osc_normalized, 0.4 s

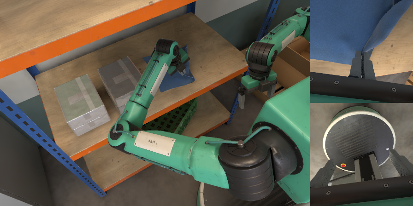R 283 -69 688, -25 -1 -97, -20 -98 7, 110. L 598 62 646, 6 -41 -91, 4 -91 41, 3. Camera 5 480 1412, 54 -23 -81, -49 -87 -7

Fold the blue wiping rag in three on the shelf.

[0.000, 0.000, 0.000, 0.000, 0.000, 0.000, -1.00, 0.003, 0.083, -0.117, -0.163, 0.068, 0.152, 0.90]
